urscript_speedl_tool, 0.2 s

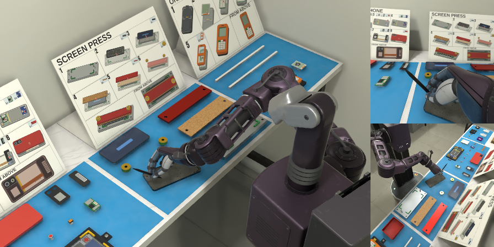R -87 1052 985, -55 79 -27, -48 -4 88, 2, tips 12 32 104, 21 46 105, 4 47 105, -8 34 49, -17 32 45. Base. Camera 1105, 0 66 75, 100 0 0

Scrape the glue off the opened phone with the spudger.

speedl(in_tool([0.046, -0.024, 0.055, 0.00, 0.37, 0.06]), a=5)
rq_move(255)
set_thumb([0.000, 0.000, 0.000])
set_index([0.000, 0.000, 0.000])
set_middle([0.000, 0.000, 0.000])
set_ring([0.000, 0.000, 0.000])
set_little([0.000, 0.000, 0.000])
set_base([0.000, 0.000, 0.00])
